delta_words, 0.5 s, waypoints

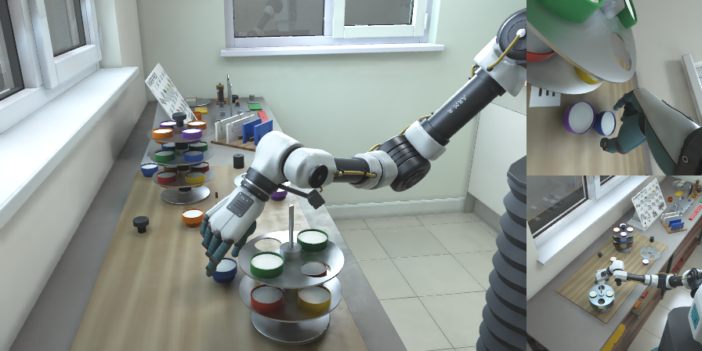R -79 453 734, -31 93 21, -54 0 -84, 40, tips 15 9 125, 15 84 126, 6 44 74, -10 40 66, -21 39 60. Base. Camera 504, 0 36 93, 100 1 0

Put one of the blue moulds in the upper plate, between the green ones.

R down 9 tipaway 0 close 11t500507500i500490500m500500500r500501499l500500500 B500500500
